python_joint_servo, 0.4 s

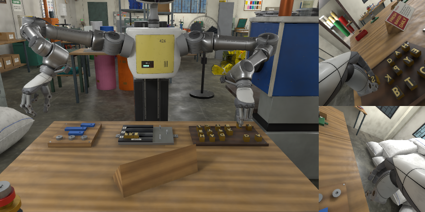R joints 58 99 -63 111 -118 75 -92, 525 -520 133, 0 0 -100, 61 -79 0, 29, tips 15 28 134, 25 73 135, 7 73 135, -11 44 72. L joints 59 79 -79 125 40 -48 68, 607 294 67, 2 0 -100, -97 23 -2, 9, tips 16 -32 134, 17 -67 135, 7 -47 73, -11 -44 65. Torso joints 654. Base. Camera 1478 -184 478, -93 14 -34, 15 99 0
right.servo_j([1.013, 1.726, -1.093, 1.933, -2.057, 1.306, -1.612])
right.gripper.move(0.029)
right.move_thumb(0.015, 0.028, 0.134)
right.move_index(0.025, 0.073, 0.135)
right.move_middle(0.007, 0.073, 0.135)
right.move_ring(-0.011, 0.044, 0.072)
left.servo_j([1.034, 1.387, -1.374, 2.187, 0.693, -0.844, 1.180])
left.gripper.move(0.009)
left.move_thumb(0.016, -0.032, 0.134)
left.move_index(0.017, -0.067, 0.135)
left.move_middle(0.007, -0.047, 0.073)
left.move_ring(-0.011, -0.044, 0.065)
torso.move(0.654)
base.move(0.000, 0.000, 0.000)

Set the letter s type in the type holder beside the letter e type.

right.servo_j([1.017, 1.728, -1.091, 1.932, -2.052, 1.310, -1.617])
right.move_thumb(0.014, 0.028, 0.134)
right.move_index(0.026, 0.073, 0.135)
left.servo_j([1.101, 1.167, -1.381, 2.263, 0.569, -1.128, 1.413])
left.gripper.move(0.000)
left.move_thumb(0.016, -0.047, 0.129)
left.move_index(0.019, -0.053, 0.131)
left.move_middle(0.007, -0.048, 0.068)
left.move_ring(-0.011, -0.045, 0.061)
torso.move(0.651)
